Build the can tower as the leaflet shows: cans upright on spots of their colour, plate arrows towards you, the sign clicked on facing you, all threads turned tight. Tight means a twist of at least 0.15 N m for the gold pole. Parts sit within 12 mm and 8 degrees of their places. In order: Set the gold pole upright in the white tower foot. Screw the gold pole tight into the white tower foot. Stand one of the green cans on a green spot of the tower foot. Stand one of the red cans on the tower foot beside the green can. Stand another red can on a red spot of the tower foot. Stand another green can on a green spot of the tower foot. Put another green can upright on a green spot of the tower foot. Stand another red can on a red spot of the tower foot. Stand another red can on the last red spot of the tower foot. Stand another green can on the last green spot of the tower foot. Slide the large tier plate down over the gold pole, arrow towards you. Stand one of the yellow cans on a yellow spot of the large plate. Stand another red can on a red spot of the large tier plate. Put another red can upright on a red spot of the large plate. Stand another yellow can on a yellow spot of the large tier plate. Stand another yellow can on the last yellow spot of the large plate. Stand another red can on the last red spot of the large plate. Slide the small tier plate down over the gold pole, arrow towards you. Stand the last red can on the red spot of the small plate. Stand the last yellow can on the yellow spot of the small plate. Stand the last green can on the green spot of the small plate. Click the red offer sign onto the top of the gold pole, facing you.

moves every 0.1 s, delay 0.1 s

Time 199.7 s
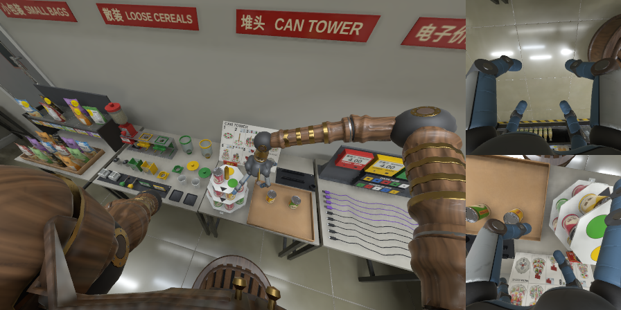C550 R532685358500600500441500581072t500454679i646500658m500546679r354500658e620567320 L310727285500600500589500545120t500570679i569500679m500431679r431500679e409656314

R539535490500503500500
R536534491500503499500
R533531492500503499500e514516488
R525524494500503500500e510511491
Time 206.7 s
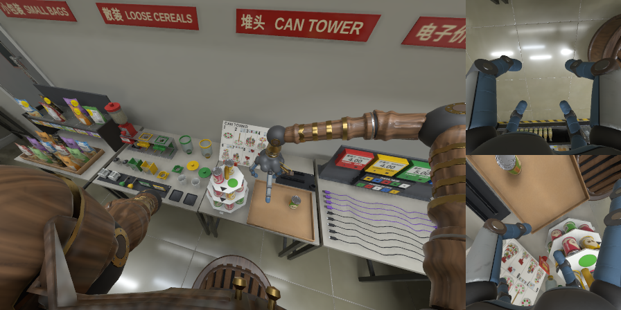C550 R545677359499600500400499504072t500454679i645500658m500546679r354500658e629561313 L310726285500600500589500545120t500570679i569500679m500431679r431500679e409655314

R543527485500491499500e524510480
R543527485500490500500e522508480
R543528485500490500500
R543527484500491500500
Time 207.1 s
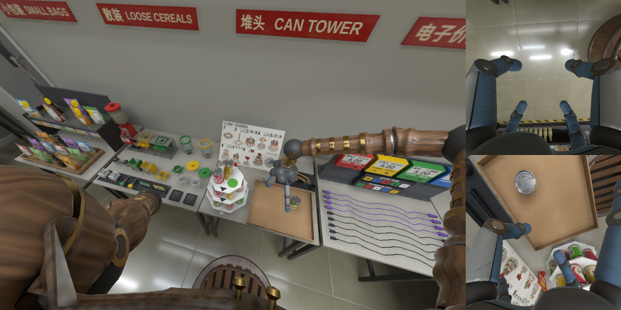C550 R563690352500600500401500489072t500454679i646500658m500546679r354500658e640565303 L310727285500600500589500545120t500570679i569500679m500431679r431500679e409655314

R542527484500491500500e519509479
R540525486500491500500
R536522488500492499500
R527517490500494499500
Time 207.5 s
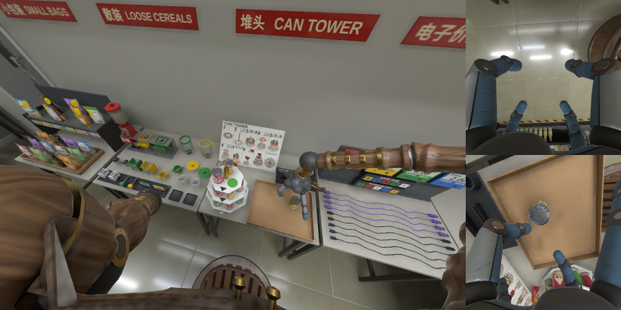C550 R581701346500600499403499475072t500454679i646500658m500546679r354500658e648568294 L310726285500600500589500545120t500570679i569500679m500431679r431500679e409655314

R519512492501496500500
R510505495
hold
hold
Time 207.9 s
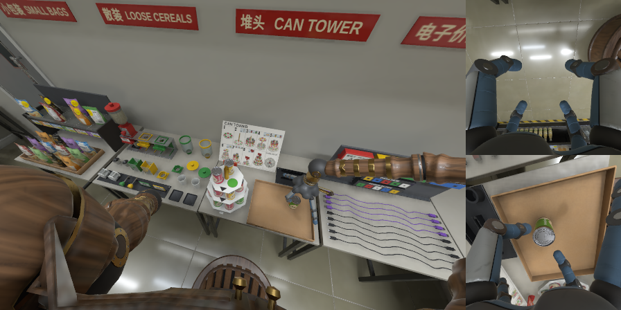C550 R588706344499600500405500470072t500454679i646500658m500546679r354500658e650570291 L310726285500600500589500545120t500570679i569500679m500431679r431500679e408655314

hold
hold
R500500499
hold
R500500499
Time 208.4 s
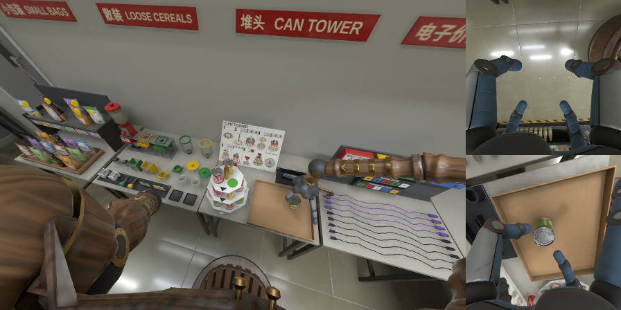C550 R588706344500600500405500470072t500454679i646500658m500546679r354500658e650570291 L310726285500600500589500545120t500570679i569500679m500431679r431500679e409655314

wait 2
R500506498t500505500m500494500
R500513497t500511500m500488500e499518499
R500516498t500512500m500487500e502526494
R501514499500500500500t500502499m500495498e501523495
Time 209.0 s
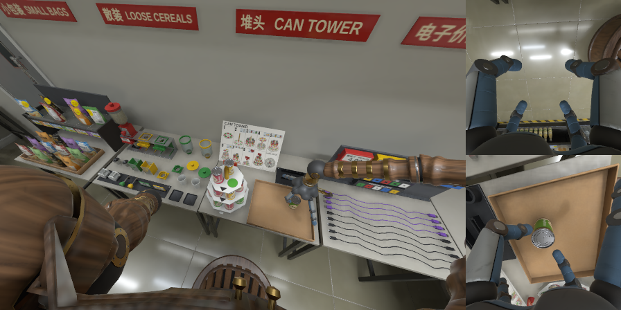C550 R588710344500600500405500470058t500461679i646500658m500539679r354500658e650577290 L310727285500600500589500545120t500570679i569500679m500431679r431500679e409656314

R501508498t500508497i495500504m500487495r502500502
Rt500514494i492500506m500480490r506500505
Rt500520491i492500506m500473486r508500507
Ri492500506m500474487r508500506
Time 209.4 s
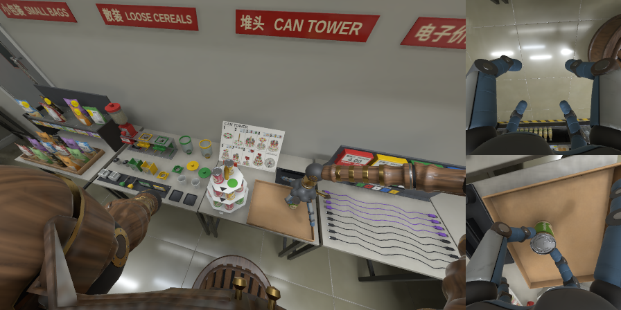C550 R588713343500600500405500470047t500466678i642500661m500532677r356500660e650579289 L310727285500600500589500545120t500570679i569500679m500431679r431500679e409655314

Ri492500506r508500506
R500498499i492500505r508500506
R500489499i492500505r508500505
R500478499i492500505r508500505
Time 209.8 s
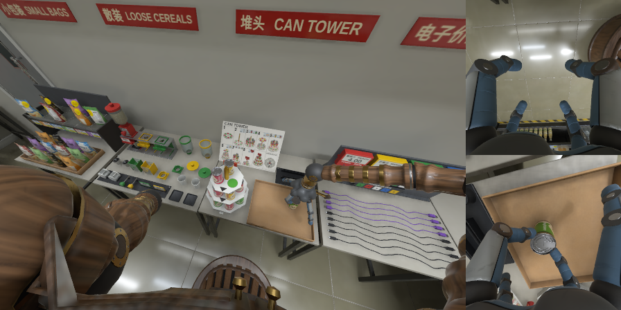C550 R587713343500600500405500470045t500467677i632500668m500532677r366500667e650579289 L310727285500600500589500545120t500570679i569500679m500431679r431500679e409656314

R496469500i492500504
R488464501500499500500i492500504r507500504e498478505
R475463503500497500500i493500504e491479514
R464465505500496500500e485482522
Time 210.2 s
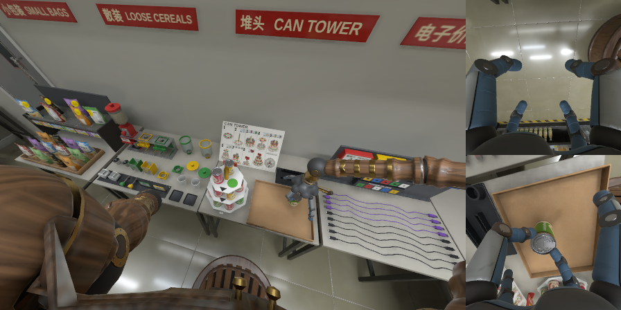C550 R585701344500600500405500469045t500467677i622500673m500532677r374500673e651572289 L310727285500600500589500545120t500570679i569500679m500431679r431500679e408656314

R458468506500496500500i495500503r503500502e481485525
R456470506499495500500e479488526
R456471506499495500500e475489528
R455472505500495500500r500500499e476489526
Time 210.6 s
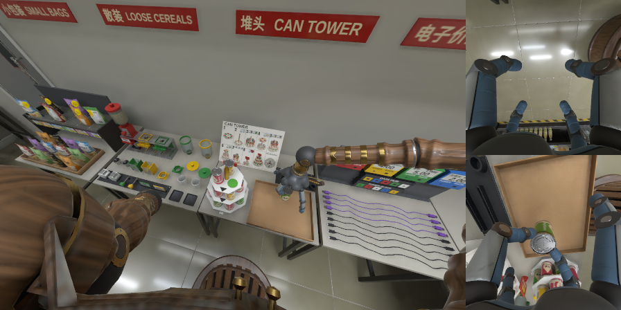C550 R565685347500600500407500462045t500467677i616500677m500532677r379500676e641563302 L310727285500600500589500545120t500570679i569500679m500431679r431500679e409656314

R455472506500495501500e473490526
R455474505500494501500e472493525
R455475506500494500500m499475487r504500501e470494525
R454474506500495500500e468492525
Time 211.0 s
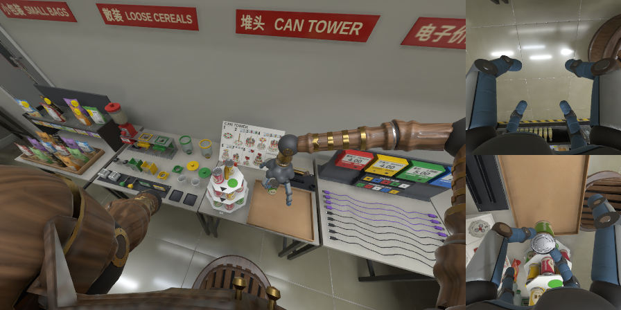C550 R548675350500600500410500456045t500467677i616500677m500532677r380500675e633559310 L310727285500600500589500545120t500570679i569500679m500431679r431500679e409656314

R454475506500495501500e468492523
R453476505500495501500e467495522
R453479505500495500500e464496522
R451482506500495500500e461498522
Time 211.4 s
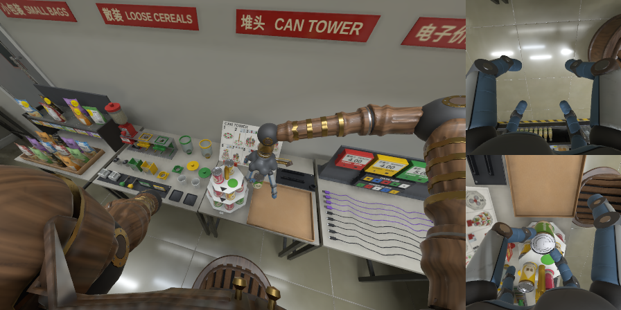C550 R527664353500600499414500449045t500467677i616500677m500532677r384500676e618556320 L310727285500600500589500545120t500570679i569500679m500431679r431500679e409656314

R450490507501496501500e458501521
R452498505501496501500e458506519
R461507504e463513516
R473515502500498500500e471516512
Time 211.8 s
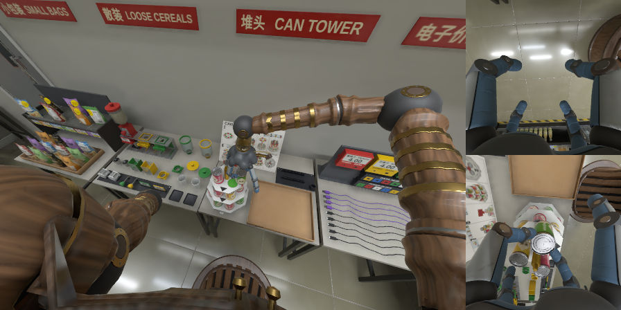C550 R503660356500600500418500443045t500467677i616500677m500532677r384500676e597557331 L310726285500600500589500545120t500570679i569500679m500431679r431500679e410655314

R487518500e485514506
R497517499e493513503
R501508499e498508501
R501501499501500501500e500501500
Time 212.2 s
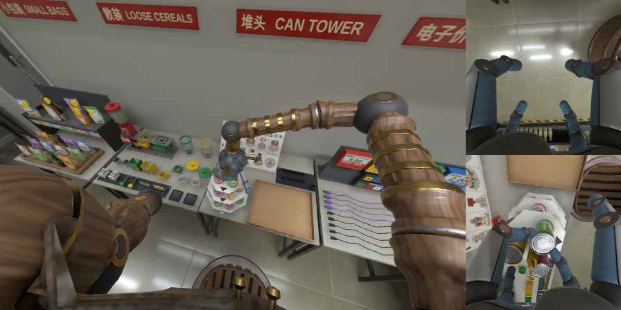C550 R497668357501600499419500442045t500467677i616500677m500532677r384500676e592562333 L310727284500600500589500545120t500570679i569500679m500431679r431500679e410656314

hold
hold
Rt500513494m500481491
Rt500505498m500493497
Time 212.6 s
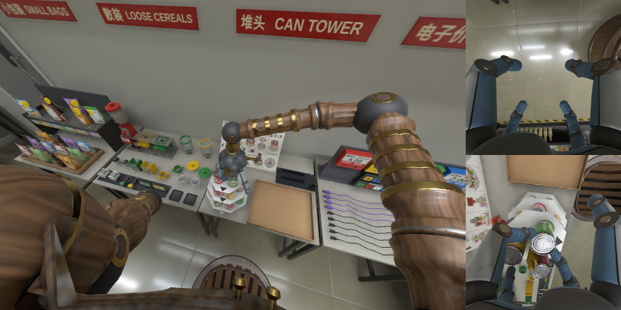C550 R497667357500600500419500442045t500467677i616500677m500532677r384500676e592561333 L310726285500600500589500545120t500570679i569500679m500431679r431500679e409656314

Rt500499500m500501500
R501500498t500499500m500501500
R500492499t500498500m500502500
R499483502t500498500m500502500
R492479511t500494500i507500497m500507500r493500497
R485480521t500491501i517500491m500510501r482500490
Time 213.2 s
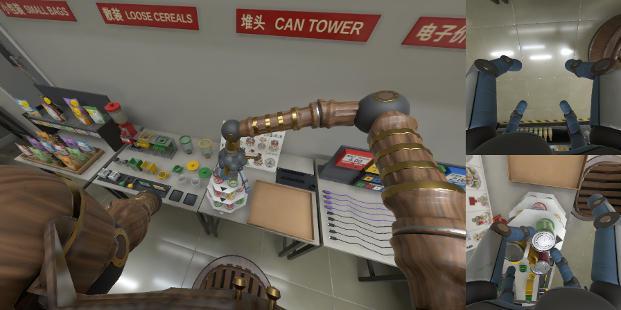C550 R496663358500600500419500442052t500463678i616500677m500535677r384500676e591559333 L310726285500600500589500545120t500570679i569500679m500431679r431500679e409655314

R483485535i523500486m500509501r480500488e474499507
R485492545t500495501i519500487m500506501r481500487e472502507
R493501550i513500490r486500490e473511507
R500510551i508500493m500502501r491500493e478518505
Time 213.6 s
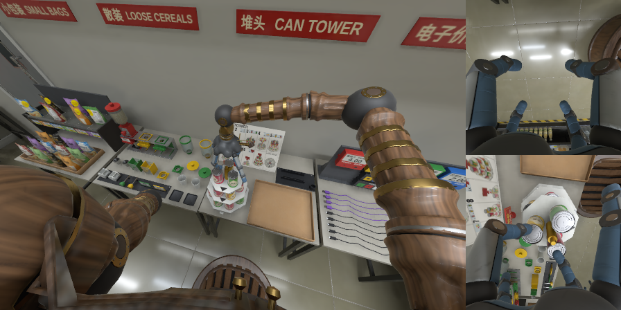C550 R490658375500600499419500442070t500455679i639500663m500544678r362500663e581560336 L310727285500600500589500545120t500570679i569500679m500431679r431500679e410655314

R505519549i505500496r495500496e477523505
R507525546501501500500e476525504 Le500500501
R508530543502502500500i501500499e474527503
R507535539502502500500e472529501
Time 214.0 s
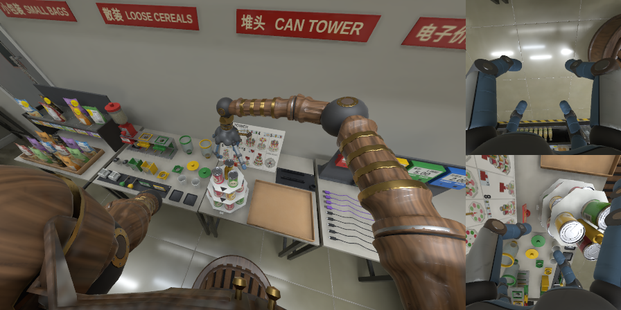C550 R491667397500600498418499442072t500454679i646500658m500546679r355500658e570570337 L310727284500600500589500545120t500570679i569500679m500431679r431500679e410655314

R506538533502503500500
R505537527502503500500i501500499
R504530518502503500500
R502521510
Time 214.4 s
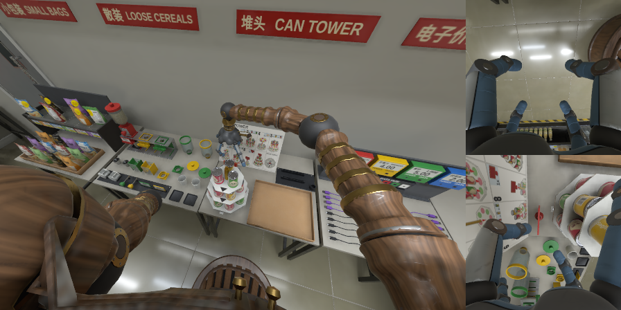C550 R493683411500600498416499446072t500454679i645500658m500546679r355500658e559583337 L310727284500600500589500545120t500570679i569500679m500431679r431500679e410656314

R502511503502501500500
R501503499
hold
hold
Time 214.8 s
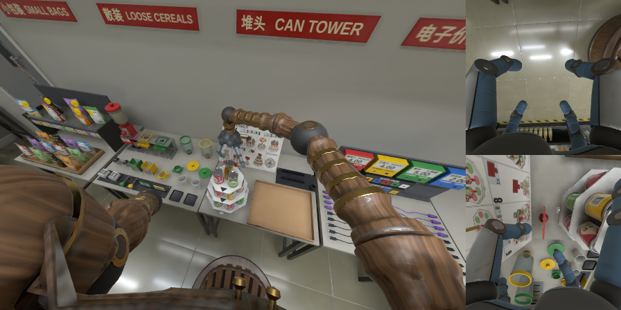C550 R493688413500600499415500447072t500454679i646500658m500546679r355500658e558585336 L310727284500600500589500545120t500570679i569500679m500431679r431500679e410656314

hold
R501498499e494501500 L500502499e500504500
Re496503501 L500507499e500509500
Re498507501 L501511499e500513501
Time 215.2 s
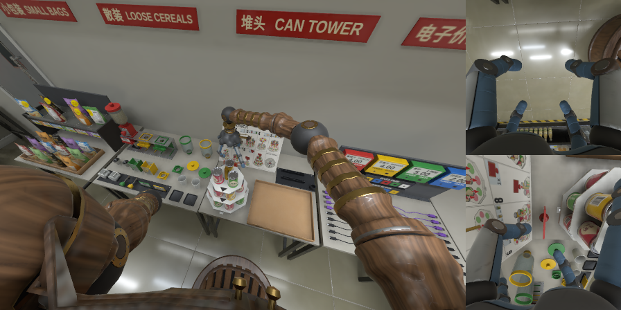C550 R493686413500600500415500447072t500454679i646500658m500546679r355500658e558584337 L310727284500600500589500545120t500570679i569500679m500431679r431500679e410656314

R500499498e498508501 L501512499e500514501
Re497508501 L501511499e500513501
L501508499e500509501
R501499498 L501504499
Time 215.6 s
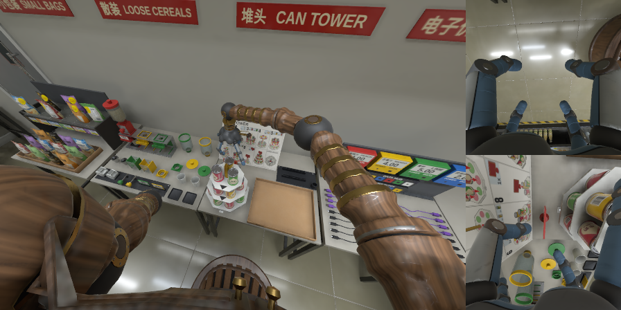C550 R493681413500600500415500447072t500454679i646500658m500546679r355500658e559581337 L310727284500600500589500545120t500570679i569500679m500431679r431500679e410656314

hold
L500499499
hold
hold
hold
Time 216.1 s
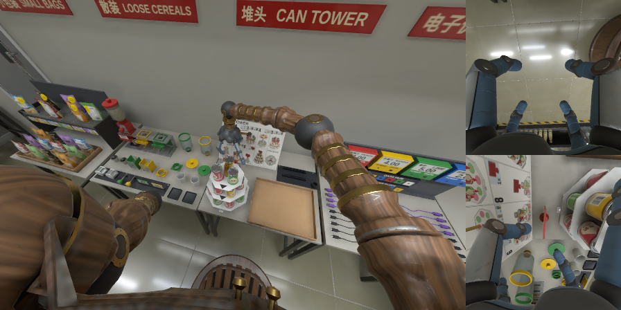C550 R493680413500600500415500447072t500454679i646500658m500546679r355500658e560580337 L310727284500600500589500545120t500570679i569500679m500431679r431500679e410656314

Rt500492502i496500503m500508502r503500503
Rt500474505i486500511m500527505r514500511
Rt500452503i473500517m500549503r527500517
Rt500449498i470500517m500553497r531500517
Rt500466496i477500512m500539495r523500511
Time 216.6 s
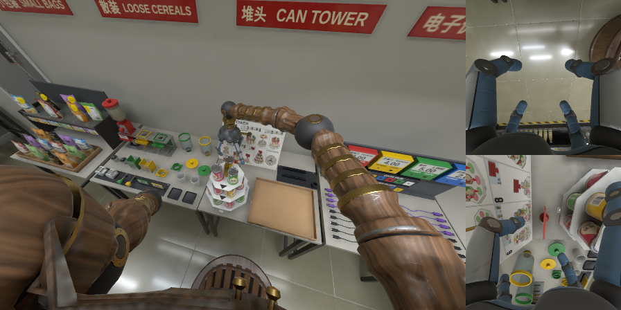C550 R493680413500600500415500447124t500428684i633500667m500571684r368500668e560580337 L310727284500600500589500545120t500570679i569500679m500431679r431500679e410656314

Rt500481496i488500505
Rt500491498i495500502m500507498
hold
Rt500500499
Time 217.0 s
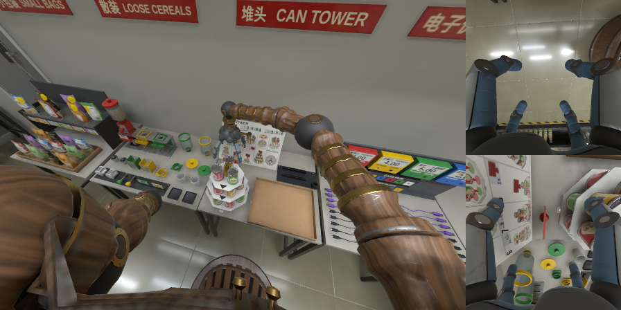C550 R493680413500600500415500447195t500390679i610500679m500609679r390500679e560580337 L310727284500600500589500545120t500570679i569500679m500431679r431500679e410656314

Rt500504499i496500500m500498499r504500500
Rt500522507i479500506m500479506r521500506
Rt500532508i479500505r521500505
Rt500533507i479500505m500479505r521500505
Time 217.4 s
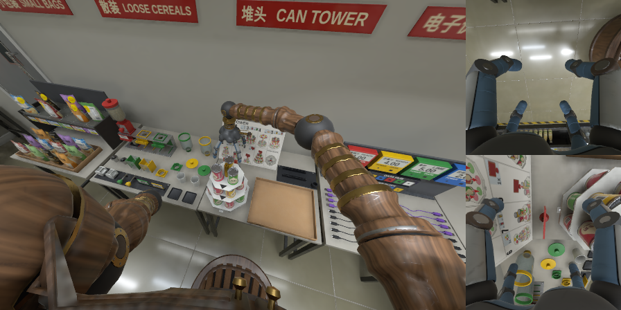C550 R493680413500600500415500447178t500402683i599500682m500599682r401500682e560580337 L310727284500600500589500545120t500570679i569500679m500431679r431500679e410656314

Rt500533503i479500503m500479503r521500503
Rt500531500i479500502m500479502r521500502
Rt500524498i479500501m500479501r521500501
Rt500516496i479500499m500479499r521500499
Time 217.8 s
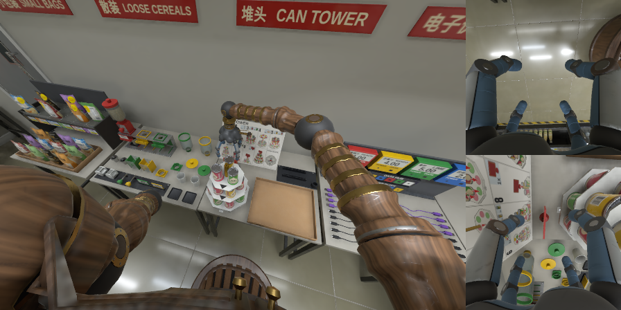C550 R493680413500600500415500447109t500445687i573500686m500574686r427500686e560580337 L310727284500600500589500545120t500570679i569500679m500431679r431500679e410656314

Rt500512495i479500498m500479498r521500498
Rt500513493i479500497m500479497r521500497
Rt500509495i480500496m500481496r520500496
Ri485500496m500485496r515500496
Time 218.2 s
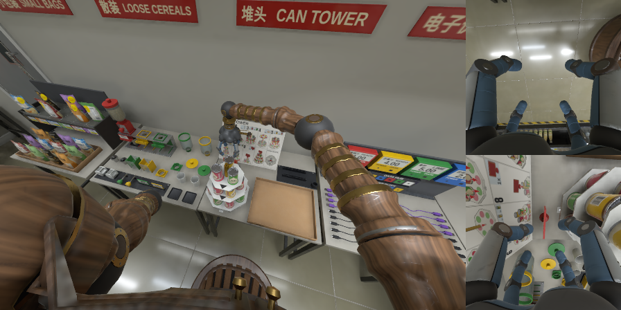C550 R493680413500600500415500447071t500460681i551500684m500551684r449500684e560580337 L310727284500600500589500545120t500570679i569500679m500431679r431500679e410656314

Ri490500496m500490496r510500496
Rm500494497
hold
hold
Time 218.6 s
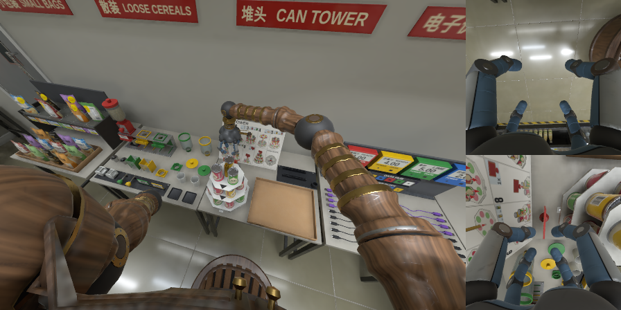C550 R493680413500600500415500447051t500465679i535500679m500535679r465500679e560580337 L310727284500600500589500545120t500570679i569500679m500431679r431500679e410656314

R502498498
hold
R501499498
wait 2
R501506498
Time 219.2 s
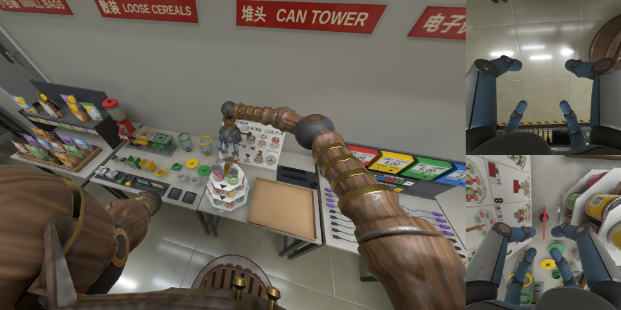C550 R493680413500600500415500447050t500465679i535500679m500535679r465500679e560580337 L310727284500600500589500545120t500570679i569500679m500431679r431500679e410656314

R501515497500501500500
R500526497500502500500
R500534497500502500500
R500533496500502500500e485521495
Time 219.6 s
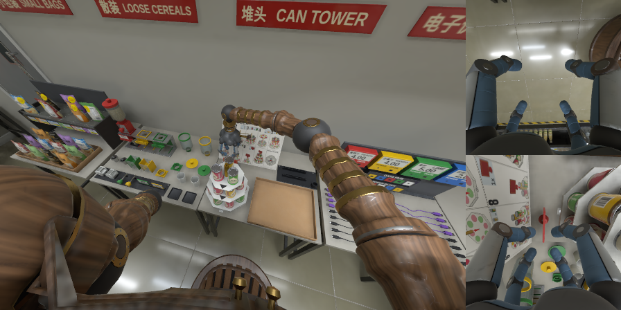C550 R493687413500600500415500448050t500465679i535500679m500535679r465500679e558585337 L310727284500600500589500545120t500570679i569500679m500431679r431500679e410656314

R500523497e487514496
R501511498 L501499499
hold
R501500498
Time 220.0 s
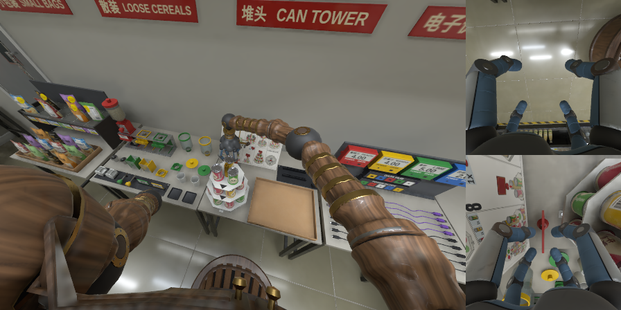C550 R493698412500600499414500450050t500465679i535500679m500535679r465500679e555591335 L310727284500600500589500545120t500570679i569500679m500431679r431500679e410656314

hold
Rt500501500i498500500m500499500r501500500
R500505498t500505500i494500500m500495500r505500500
R501513498m500495500r505500500
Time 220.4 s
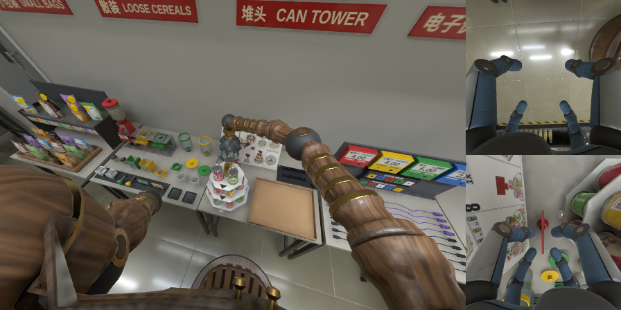C550 R493698412500600499414500450049t500466679i534500679m500535679r465500679e554591335 L310727284500600500589500545120t500570679i569500679m500431679r431500679e410656314

R501519498t500505500i494500500m500495500r505500500
R501519499t500505500i494500500m500494500r506500500
R501513498501501500500t500505500i494500500m500495500r506500500
Rt500505500i494500500m500494500r506500500
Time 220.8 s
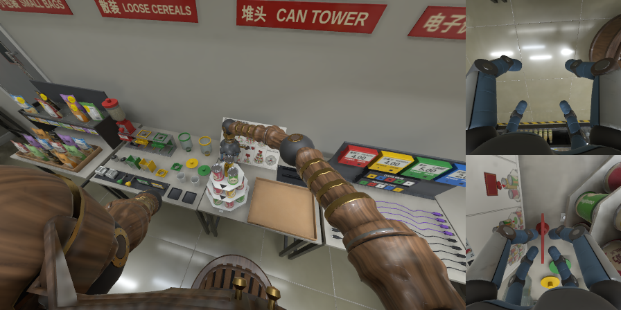C550 R493707412500600499414500450036t500472679i527500679m500528679r472500679e551596334 L310727284500600500589500545120t500570679i569500679m500431679r431500679e410656314

Rt500505500i494500499m500494499r506500499
Rt500505500i494500499m500494499r506500499
Rt500505500i494500500m500495500r506500500
R500499499t500505500i495500500m500496500
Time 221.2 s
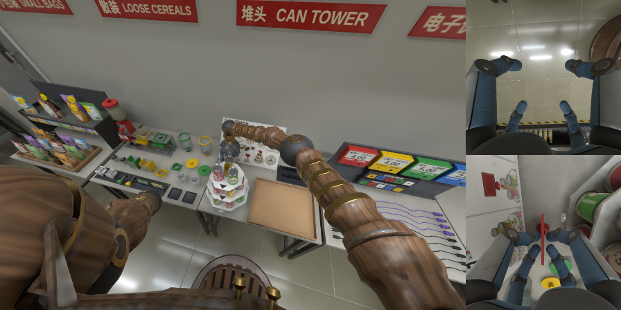C550 R493707412500600500413500450023t500479679i520500679m500521678r479500679e551597333 L310727284500600500589500545120t500570679i569500679m500431679r431500679e410656314

Rt500505500i495500500m500495500r505500500
Rt500505500i494500500m500495500r506500500
Rt500503500i494500500m500495500r506500500
Rt500499500i500500499m500497500r501500500
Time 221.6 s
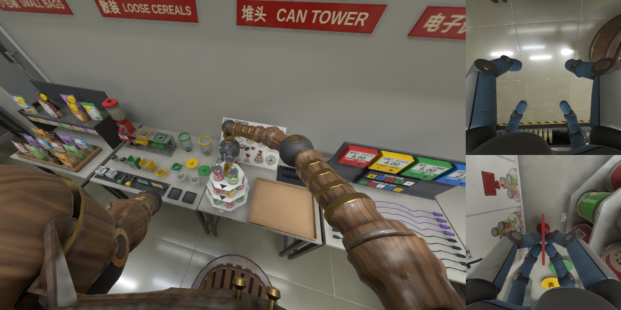C550 R493707412500600500413500450013t500484679i516500680m500517679r484500680e551597333 L310727284500600500589500545120t500570679i569500679m500431679r431500679e410656314

Rt500510494i485499491m500486492r514500491
R501499498t500523485i468499477m500469478r531500477
R501491498t500533476i456499462m500457463r543501462
R501480498i456498462m499458464r542502464
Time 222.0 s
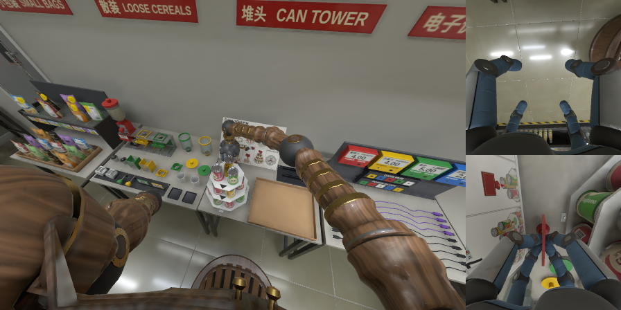C550 R493707412500600500413500450007t500487678i513502678m501513677r488498677e551597333 L310727284500600500589500545120t500570679i569500679m500431679r431500679e410656314

R501466498m499459465e508479506
R501454498i458496463r540503466e513471506
R501447495e515468506
R500445490r540504466e516468505
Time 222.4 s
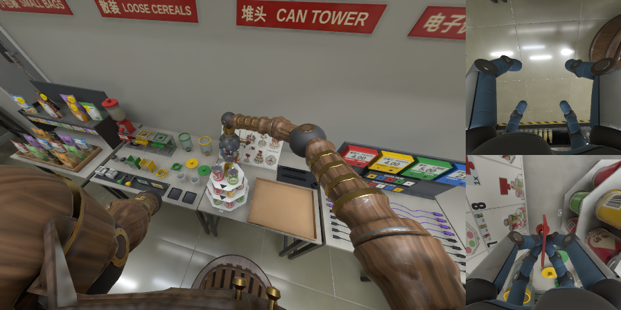C550 R493688411500600501413500450005t500488677i512502677m501512677r488498676e560584336 L310727284500600500589500545120t500570679i569500679m500431679r431500679e410656314

R499444486499499500500e515468504
R498445483e516468501
R498446482i457495463e514469501 Le500500500
R498447480e512470499
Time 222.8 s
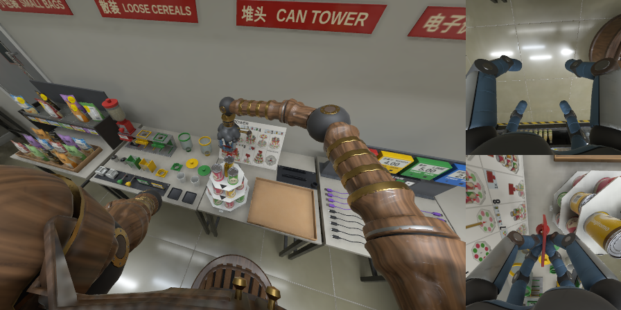C550 R492665404500600501414500450005t500488677i512502677m501512677r488498676e569569337 L310727284500600500589500545120t500570679i569500679m500431679r431500679e410656314

R498448477e512470498
R497448475i457494463r539505467e511470497
R498452470e512472496
R498457464e515473494
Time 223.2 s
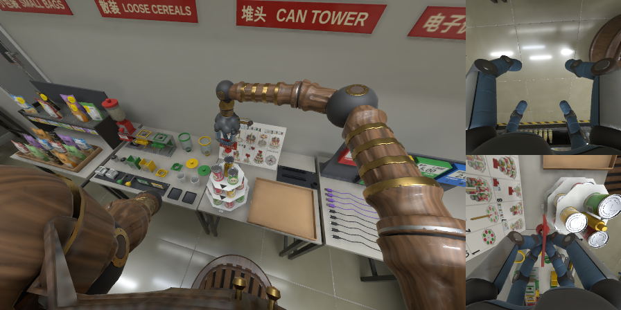C550 R491646396500600501414500450005t500488677i512502677m501512677r488498676e575558336 L310727284500600500589500545120t500570679i569500679m500431679r431500679e410656314

R498465457e514475494
R498472451499501500500e516479493
R499481451i457493462m498459465r539506467e514484494
R499488455e511489495
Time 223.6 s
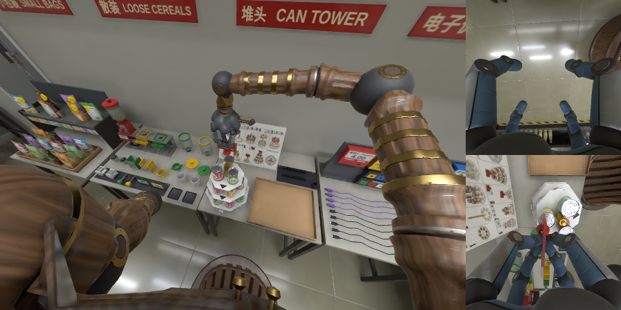C550 R490631374500600501413501450005t500488677i512502677m501512677r488498676e585544333 L310727285500600500589500545120t500570679i569500679m500431679r431500679e410656314

R500497467e505496498
R500506481e502503500
R500507492
Rt501529478i457492462r539507467
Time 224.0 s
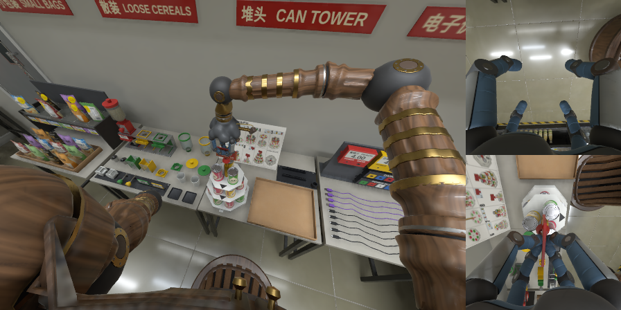C550 R489632365500600500413500450005t500488677i512502677m501512677r488498676e587542332 L310727285500600500589500545120t500570679i569500679m500431679r431500679e410656314

R501500498
hold
hold
R501501498499498500500
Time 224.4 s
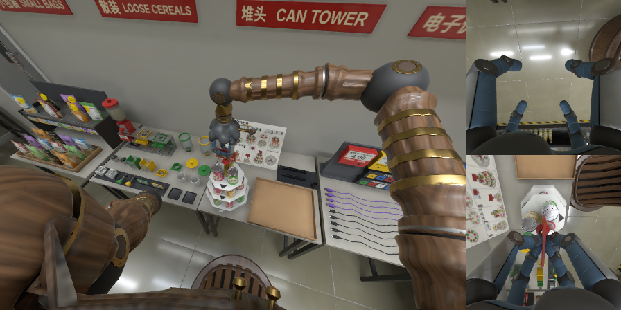C550 R489632365500600500413500450005t500488677i512502677m501512677r488498676e587543332 L310727285500600500589500545120t500570679i569500679m500431679r431500679e410656314

R501505498498496499500t501529478i457491462m498459464r539508467
R501508498
R500510498
R500510498
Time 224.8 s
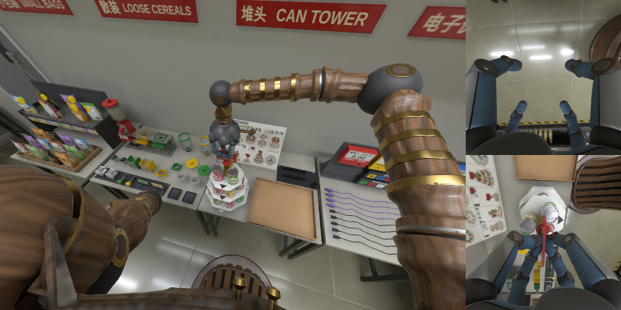C550 R490636364501600498415500447005t500488677i512502677m501512677r488498676e586546333 L310727285500600500589500545120t500570679i569500679m500431679r431500679e410656314

R501510498
R501510498t501529478i457490461r539509467
R501510499e496506502
R502513499e496506502
